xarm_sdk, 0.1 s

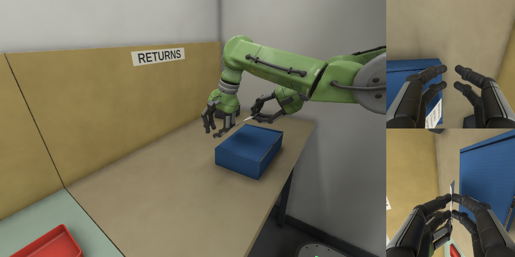R 431 24 977, 82 0 -57, -57 0 -82, 0, tips 18 -4 146, 18 8 146, -18 7 146, -18 -5 145. L 529 143 937, 31 0 -95, 95 1 31, 14, tips 19 15 147, 18 -15 146, -18 -15 146, -18 15 146. Base. Camera 212 627 1207, 59 -69 -41, -78 -63 -7
right.set_servo_cartesian([431.4, 24.4, 976.7, -124.9, 0.1, -89.8])
right.set_gripper_position(0)
right.move_thumb(18.4, -3.6, 145.9)
right.move_index(18.4, 7.8, 145.7)
right.move_middle(-18.4, 6.7, 145.6)
right.move_ring(-18.4, -4.8, 144.9)
left.set_servo_cartesian([528.6, 143.1, 937.2, 162.1, -0.1, 90.7])
left.set_gripper_position(94)
left.move_thumb(18.6, 15.2, 146.6)
left.move_index(18.4, -14.8, 146.4)
left.move_middle(-18.4, -15.0, 146.4)
left.move_ring(-18.4, 14.5, 146.2)
base.move(0.0, 0.0, 0.0)

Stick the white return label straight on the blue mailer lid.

right.set_servo_cartesian([432.1, 24.3, 976.0, -124.9, -0.2, -89.8])
right.move_thumb(18.4, 6.6, 140.7)
right.move_index(18.4, -7.3, 138.6)
right.move_middle(-18.4, -6.3, 139.6)
right.move_ring(-18.4, 7.8, 138.4)
left.set_servo_cartesian([528.4, 142.8, 937.3, 162.1, -0.1, 90.6])
left.set_gripper_position(95)
left.move_thumb(18.6, 15.3, 145.9)
left.move_index(18.4, -14.6, 146.1)
left.move_middle(-18.4, -14.6, 146.5)
left.move_ring(-18.4, 14.9, 146.4)
base.move(-0.2, 0.1, 0.0)
